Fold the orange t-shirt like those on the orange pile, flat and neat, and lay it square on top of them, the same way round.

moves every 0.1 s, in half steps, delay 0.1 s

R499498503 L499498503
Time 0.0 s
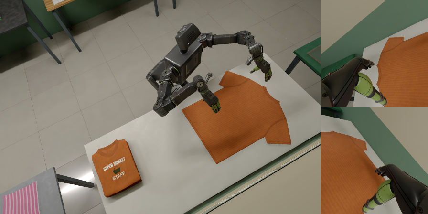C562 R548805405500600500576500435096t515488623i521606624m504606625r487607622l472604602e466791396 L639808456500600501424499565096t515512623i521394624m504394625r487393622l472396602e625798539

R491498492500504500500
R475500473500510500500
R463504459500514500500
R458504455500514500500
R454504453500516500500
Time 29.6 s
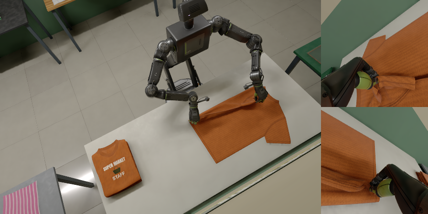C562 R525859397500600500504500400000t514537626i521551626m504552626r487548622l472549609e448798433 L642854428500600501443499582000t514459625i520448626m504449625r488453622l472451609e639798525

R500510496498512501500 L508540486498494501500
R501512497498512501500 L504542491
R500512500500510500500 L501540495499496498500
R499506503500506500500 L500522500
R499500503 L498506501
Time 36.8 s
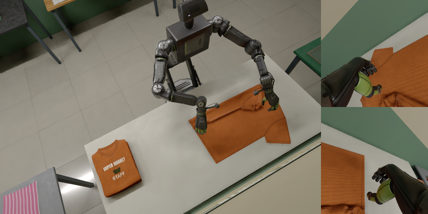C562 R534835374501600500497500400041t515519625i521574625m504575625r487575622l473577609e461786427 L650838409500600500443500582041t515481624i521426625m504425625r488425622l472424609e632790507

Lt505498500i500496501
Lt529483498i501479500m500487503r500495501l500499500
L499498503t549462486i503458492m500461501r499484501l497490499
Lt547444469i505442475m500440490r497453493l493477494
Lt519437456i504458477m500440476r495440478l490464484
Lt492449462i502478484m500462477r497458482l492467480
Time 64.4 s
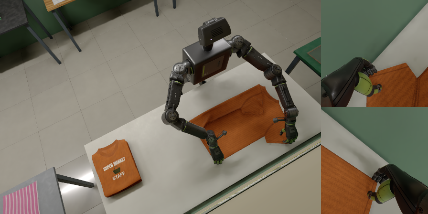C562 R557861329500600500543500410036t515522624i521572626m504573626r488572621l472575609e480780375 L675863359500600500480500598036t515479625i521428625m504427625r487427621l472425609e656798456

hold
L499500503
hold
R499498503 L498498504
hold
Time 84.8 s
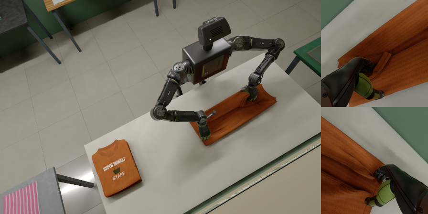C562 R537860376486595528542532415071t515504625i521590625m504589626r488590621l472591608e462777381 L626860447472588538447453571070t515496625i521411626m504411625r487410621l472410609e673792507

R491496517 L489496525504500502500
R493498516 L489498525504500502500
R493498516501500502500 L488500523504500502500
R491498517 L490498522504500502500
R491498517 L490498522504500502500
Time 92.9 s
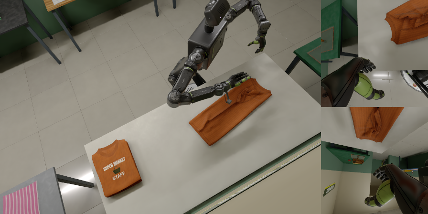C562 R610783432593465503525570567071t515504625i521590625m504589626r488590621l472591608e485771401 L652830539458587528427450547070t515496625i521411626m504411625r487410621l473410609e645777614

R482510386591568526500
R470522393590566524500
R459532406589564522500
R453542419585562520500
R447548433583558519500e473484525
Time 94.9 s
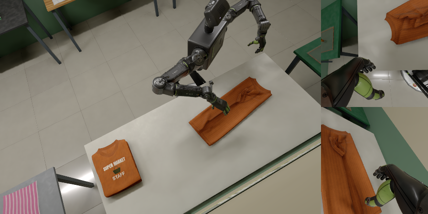C562 R564820402502600495596497472071t515504625i521590625m504589626r488590621l472591608e466759418 L652830539458587528427450547070t515496625i521411626m504411625r487410621l473410609e645777614

R494500506508506502500
R497500502
hold
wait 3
R503500501
hold
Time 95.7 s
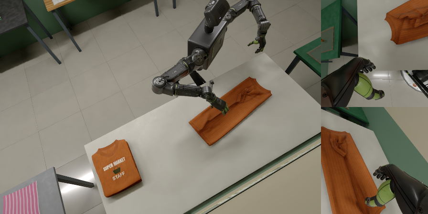C562 R563820403500600500595500468071t515504625i521590625m504589626r488590621l472591608e466758418 L652830539458587528427450547070t515496625i521411626m504411625r487410621l473410609e645777614

hold
R500498500
hold
Lt500498500i500502500m500504500r500504500l500502500
L495498480498502497500t500496500i500503500m500505500r500506500l500504500
L489498453494506494500i500503500m500505500l500503500
L484500433492508493500t500496500i500503500m500504500r500504500l499500499
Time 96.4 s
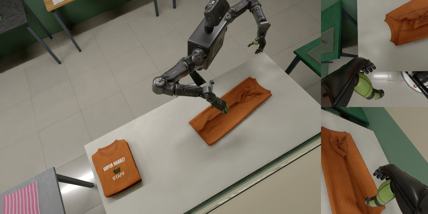C562 R564820403500600500595500468071t515504625i521590625m504589626r488590621l472591608e466758418 L651830534461588527427452549064t515493625i521413626m504415625r488415621l473416611e648779610

L484500424491508492500t500496500i500503500m500503500l499498499
L482502418490510490500i500504500l499497498
L480504414489512488500t500499500i500500499l499492498
L478506411488512486500t500493500i500503500m500503500
L477508409488512486500t500499500i500501500m500501500l499499498e530524416
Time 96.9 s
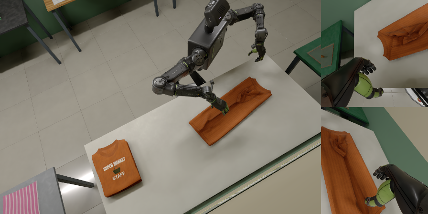C562 R564820403500600500595500468071t515504625i521590625m504589626r488590621l472591608e466758418 L646831511472594522428465560056t515489625i521417625m504418625r488417621l473412610e658787591

L477512409486512487500t500493499i500505500m500502499
L477514409485514486500t499502500i500501500m500499500l500501500
L475516413485514486500l500501500
L475516417485512486500i500498500l500501500
L476520423486512487500m500499500
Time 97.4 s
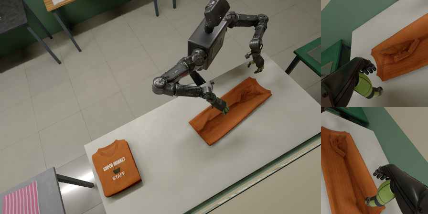C562 R564820403500600500595500468071t515504625i521590625m504589626r488590621l472591608e466758418 L641836486487598513433482572054t515488625i521419625m504419625r488417621l472416609e661794568

L478522427486514487500
L481526435487512489500e492520447
L480530442488510491500
L484540449492508493500
L486550455493508495500
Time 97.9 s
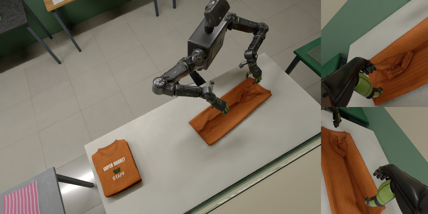C562 R564820403500600500595500468071t515504625i521590625m504589626r488590621l472591608e466758418 L636843469497600504439495579055t515488625i521418625m504418625r488417621l472416609e660799557

L488550463493506495500
L487546470494506497500
L493530483
hold
L498500501
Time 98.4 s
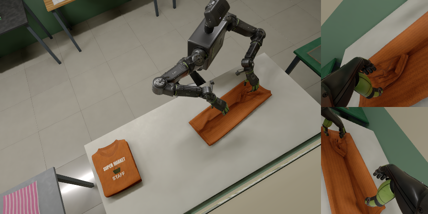C562 R564820403500600500595500468071t515504625i521590625m504589626r488590621l472591608e466758418 L634855461500600500444500583055t515488625i521418625m504418625r488417621l472416609e656807551

hold
L499498503
L499502503
L499508503
L497514502499500498500
L497518502
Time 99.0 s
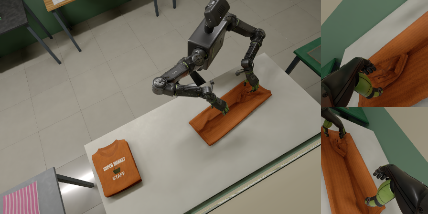C562 R564820403500600500595500468071t515504625i521590625m504589626r488590621l472591608e466758418 L634856461500600500443500582055t515488625i521418625m504418625r488417621l472416609e655808551

L497520502
L498522504e497504499
L496520505
L497514502
L498508504
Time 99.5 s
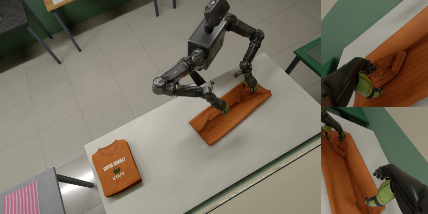C562 R564820403500600500595500468071t515504625i521590625m504589626r488590621l472591608e466758418 L633862461500600500443500583055t515488625i521418625m504418625r488417621l472416609e654810551

hold
L501498502
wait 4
L502498503
hold
hold
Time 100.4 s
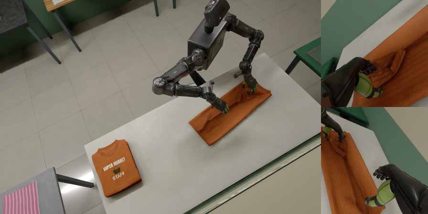C562 R564820403500600500595500468071t515504625i521590625m504589626r488590621l472591608e466758418 L633863461501600500443500582055t515488625i521418625m504418625r488417621l472416609e654811551

hold
L499498503t500495500i500505500m500505500r500505500l500505500
L499498505
L497498506i500505500m500505500r500505500l500505500
L497498506t500496500i500505500m500505500r500505500l500505500
L497498506t500496500i500505500m500505500r500505500l500506500
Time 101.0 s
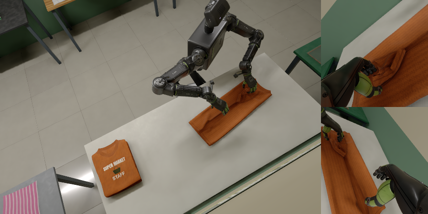C562 R564820403500600500595500468071t515504625i521590625m504589626r488590621l472591608e466758418 L633863462500600500443500582045t515484625i521423625m504423625r488422621l472421609e654811551

Lt500496500i500505500m500505500r500505500l500505500
L498498504t500495500i500505500m500505500r500505500l500505500
L497498506t500495500i500505500m500505500r500505500l500505500
L497498506t500495500i500505500m500505500r500505500l500505500
L497498506t500494500i500505500m500505500r500505500l501505500
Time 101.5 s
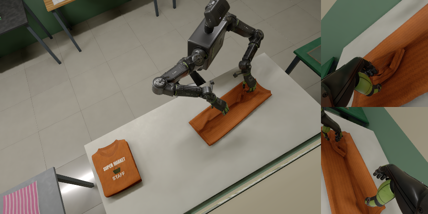C562 R564820403500600500595500468071t515504625i521590625m504589626r488590621l472591608e466758418 L632863463501600500443500582030t515477625i521431625m504431625r488431621l472430609e654811552

Lt500494500i500505500m500505500r500505500l501505500
L499500505t500494500i500505500m500505500r500505500l500505500
L499500505t500494500i500505500m500505500r500505500l500505500
L497498506t500494500i500506500m500505500r500505500l500505500
L497498506t500494500i500506500m500506500r500505500l500505500
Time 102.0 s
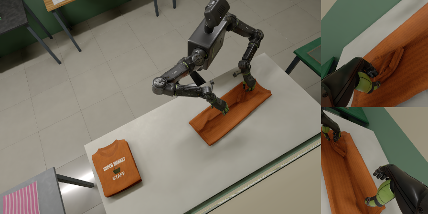C562 R564820403500600500595500468071t515504625i521590625m504589626r488590621l472591608e466758418 L632863463501600500444500583014t515468625i521439626m504439626r488438621l472438609e654811553

Lt500494500i500506500m500506500r500505500l500505500
L499498505t500494500i500506500m500506500r500505500l500505500
L497498506t500494500i500506500m500506500r500505500l500505500
Lt500493499i500507499m500506499r500505500l500505500
L496498505t500493499i500507498m500506499r500505500l500505500
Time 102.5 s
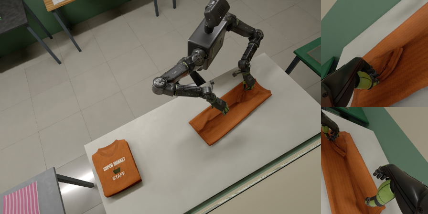C562 R564820403500600500595500468071t515504625i521590625m504589626r488590621l472591608e466758418 L631863464500600500444500583000t515461626i521447626m504449626r488447622l472446609e654811553

Lt500493499i500505499m500503500r500506500l500505500
Lt501485494i499510496m500503498
Lt503473488i498517493m501507496
Lt504464482i497521490m501510494
Li498519491m501509495
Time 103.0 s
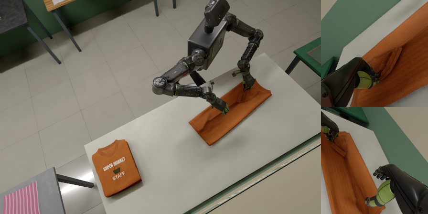C562 R564820403500600500595500468071t515504625i521590625m504589626r488590621l472591608e466758418 L630863465500600500444500583000t513459625i521451625m504450625r488453622l472451609e654811553

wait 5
Lt506468484
hold
hold
hold
L500488500
L501476497
L503466494
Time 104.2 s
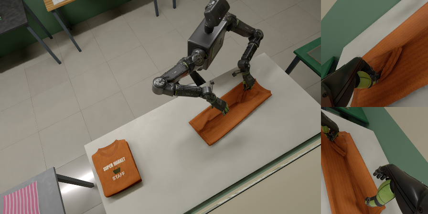C562 R564820403500600500595500468071t515504625i521590625m504589626r488590621l472591608e466758418 L631862464500600500443500582000t512457625i521451625m503449626r488453622l472451609e654811553

L502462492
L503460489
L505458488
L505456485e511474480
L505454485
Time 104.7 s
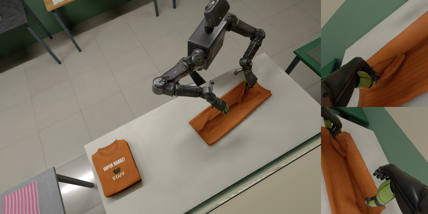C562 R564820403500600500595500468071t515504625i521590625m504589626r488590621l472591608e466758418 L632852461500600500443500582000t512457625i521451625m503449626r488453622l472451609e656807550

L507454484
L509454483497500499500
L510454481496500498500
L513454479495500496500
L513456479
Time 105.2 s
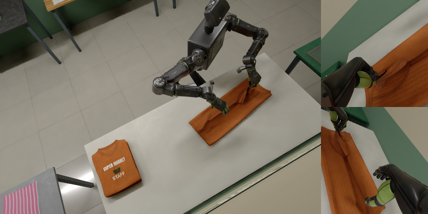C562 R564820403500600500595500468071t515504625i521590625m504589626r488590621l472591608e466758418 L634840456501600498443502582000t512457625i521451625m503449626r488453622l472451609e658801544

L513458479496500498500
L515460478496500498500
L516464479496500498500
L514468480496500498500e504478486
L514470480496500498500
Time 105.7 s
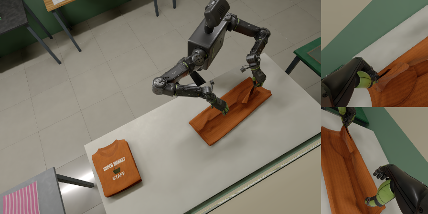C562 R564820403500600500595500468071t515504625i521590625m504589626r488590621l472591608e466758418 L638829449503600495443506582000t512457625i521451625m503449626r488453622l472451609e659795539

L513474483496500498500
L511478487496500498500
L505486493
hold
hold
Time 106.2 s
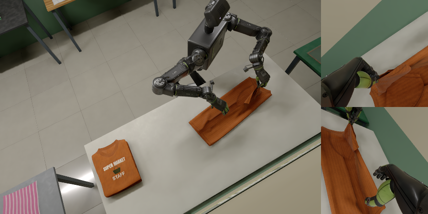C562 R564820403500600500595500468071t515504625i521590625m504589626r488590621l472591608e466758418 L641824444505600493444509582000t512457625i521451625m503449625r488453622l472451609e659792537

hold
hold
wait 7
L506490494
L511482487497500499500
L513476479496500498500
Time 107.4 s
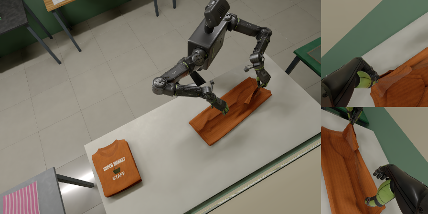C562 R564820403500600500595500468071t515504625i521590625m504589626r488590621l472591608e466758418 L642822443505600492444509582000t512457625i521451625m503449625r488453622l472451609e659791536

L518474476496500498500
L521474472496500498500
L521476469496500498500
L524478465495500496500
L526480464495500496500
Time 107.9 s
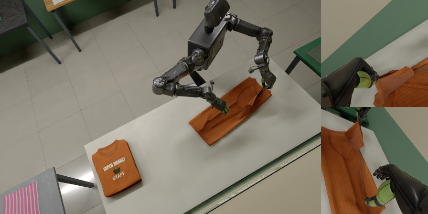C562 R564820403500600500595500468071t515504625i521590625m504589626r488590621l472591608e466758418 L648816434507599489444513582000t512457625i521451625m503449625r488453622l472451609e658788531

L526484464496500498500
L524486465496500498500
L523488468496500498500e492486479
L522490471496500498500e492486479
L522492474
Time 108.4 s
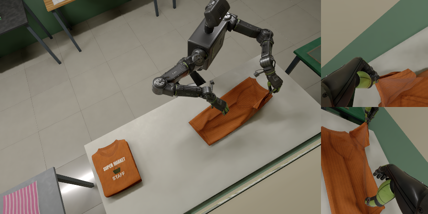C562 R564820403500600500595500468071t515504625i521590625m504589626r488590621l472591608e466758418 L654814425509599487444516582000t512457625i521451625m503449625r488453622l472451609e656786526

L515494478497500499500
L509496488
hold
hold
hold
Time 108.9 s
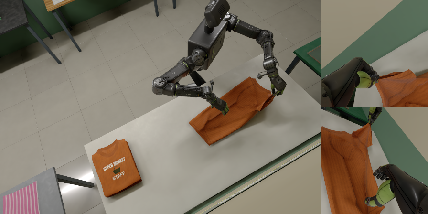C562 R564820403500600500595500468071t515504625i521590625m504589626r488590621l472591608e466758418 L657813420510599486445517581000t512457625i521451625m503449625r488453622l472451609e654784522

hold
hold
hold
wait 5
L491500512497500499500
L484504521496500498500
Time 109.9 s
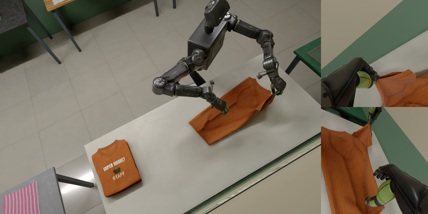C562 R564820403500600500595500468071t515504625i521590625m504589626r488590621l472591608e466758418 L656813421510598485444518581000t512457625i521451625m503449625r488453622l472451609e655785523

L481510527495500496500
L480512530495500496500
L479514531494500497500
L477514532494500497500
L475518533495500496500
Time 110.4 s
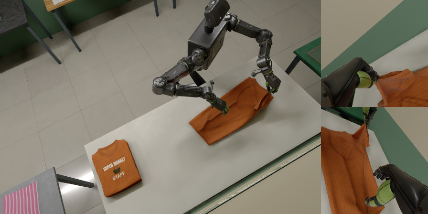C562 R564820403500600500595500468071t515504625i521590625m504589626r488590621l472591608e466758418 L652817427513597481445523580000t512457625i521451625m503449625r488453622l472451609e656789528

L475518533495500496500e504518523
L473522534494500497500e504516523
L474524536493500495500
L475528537493500495500
L474530536493500495500
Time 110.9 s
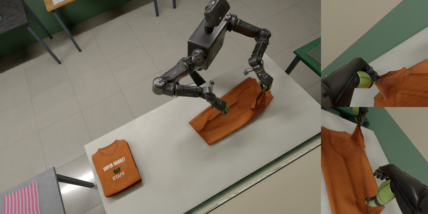C562 R564820403500600500595500468071t515504625i521590625m504589626r488590621l472591608e466758418 L645823436517595475446530579000t512457625i521451625m503449625r488453622l472451609e658794536

L474534536493500495500
L474536536493500495500
L475536537491498496500
L477536536491498496500
L476540535492500493500e491530528
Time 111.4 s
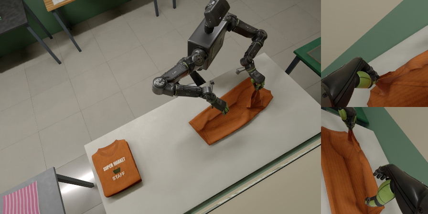C562 R564820403500600500595500468071t515504625i521590625m504589626r488590621l472591608e466758418 L639833444522592468447538576000t512457625i521451625m503449625r488453622l472451609e656804544

L477540532492500493500
L478538534493500495500
L480538533493500495500
L480538530490500494500
L481536527490500494500
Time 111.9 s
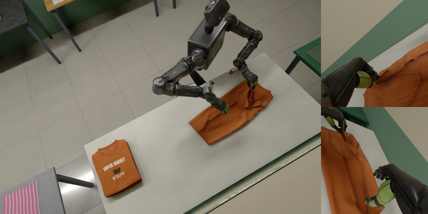C562 R564820403500600500595500468071t515504625i521590625m504589626r488590621l472591608e466758418 L632845453527588461450548572000t512457625i521451625m503449625r488453622l472451609e652815554

L481536527493500495500e485524522
L483536526493500495500e486520520
L485534522493500495500
L487532521494500497500
L489530520494500497500
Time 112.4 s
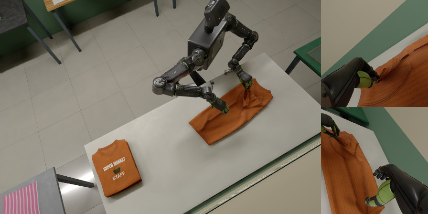C562 R564820403500600500595500468071t515504625i521590625m504589626r488590621l472591608e466758418 L628854459531584455453555569000t512457624i521451625m503449625r488453622l472451609e648821560

L489528518495500496500
L490526515495498496500
L492522514496498498500
L496512509496500498500
L498504504
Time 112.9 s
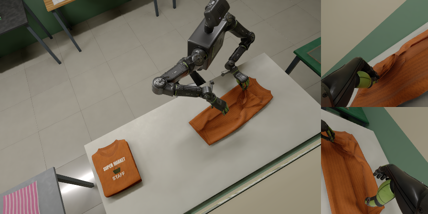C562 R564820403500600500595500468071t515504625i521590625m504589626r488590621l472591608e466758418 L626861462534581451454559567000t512457624i521451625m503449625r488453622l472451609e644825564

hold
L501498502
hold
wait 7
L499500505
L498500508
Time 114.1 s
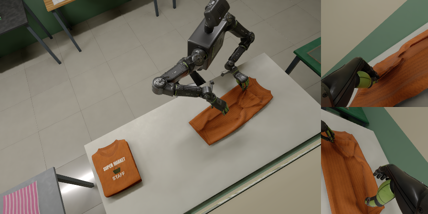C562 R564820403500600500595500468071t515504625i521590625m504589626r488590621l472591608e466758418 L626861462534580451455559566000t512457624i521451625m503449625r488453622l472451609e644825564

L497502511
L495502512497500499500e500498504
L494502513
L496502514
L495504515499500498500
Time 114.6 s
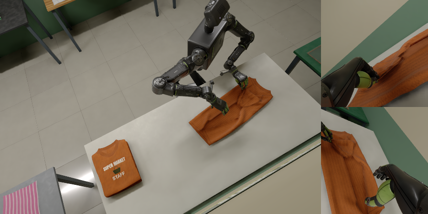C562 R564820403500600500595500468071t515504625i521590625m504589626r488590621l472591608e466758418 L624862465534580450455560566000t512457624i521451625m503449625r488453622l472451609e644825566

L494502513
L494502510497500499500
L498502508
hold
hold
